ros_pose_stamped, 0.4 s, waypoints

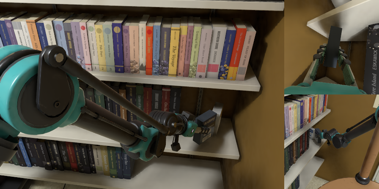R 8 883 103, -5 84 -53, -100 -6 -1, 34. Camera 456 271 722, -68 50 -54, 60 80 0
pose: {position: {x: 0.0080, y: 0.8830, z: 0.1029}, orientation: {x: -0.639, y: 0.599, z: 0.350, w: 0.332}}
gripper: {position: 0.0337}

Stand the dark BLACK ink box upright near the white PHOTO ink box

pose: {position: {x: -0.0005, y: 0.8745, z: 0.1029}, orientation: {x: -0.722, y: 0.496, z: 0.398, w: 0.272}}
gripper: {position: 0.0290}
